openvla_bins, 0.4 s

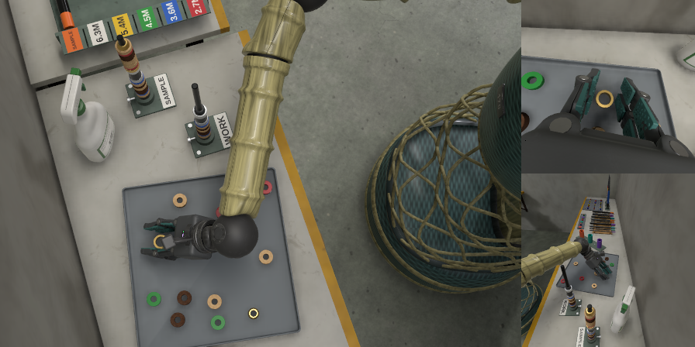R -215 138 1335, -73 11 68, 8 -97 25, 38. Camera 1371, 2 -24 -97

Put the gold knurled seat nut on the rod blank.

128 127 124 128 128 128 0
